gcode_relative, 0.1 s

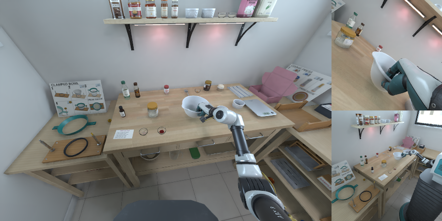R 628 -224 207, 40 13 -91, 86 28 42, 0, tips 16 36 124, 21 50 126, 5 48 122, -12 47 121, -28 50 109. Base. Head 0 41. Camera 79 -4 720, 75 0 -66, 0 -100 0

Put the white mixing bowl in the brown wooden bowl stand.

G91 G1 X-15.0 Y4.5 Z16.9 A0.0 B0.1 C1.9 S0.0
